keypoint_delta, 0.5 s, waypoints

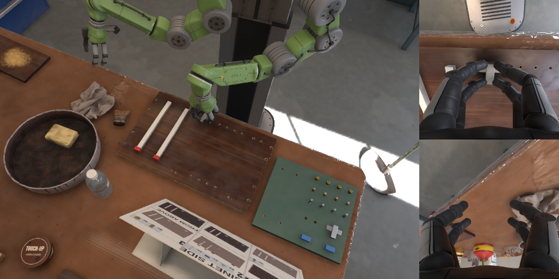R -447 969 942, -30 94 -16, 50 1 -87, 72, tips 18 -44 146, 18 44 146, -18 44 146, -18 -44 146. L 5 1019 687, 4 100 9, 90 0 -43, 9, tips 18 15 145, 18 -10 146, -18 -11 145, -18 14 146. Base. Camera 1064, 2 87 50, 100 -3 0

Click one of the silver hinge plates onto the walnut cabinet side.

R500500500497500504502500496t500500500i500500500m500500500r500500500 L502507500489499504506499496t500478489i500532479m500530483r500467481 B500500500
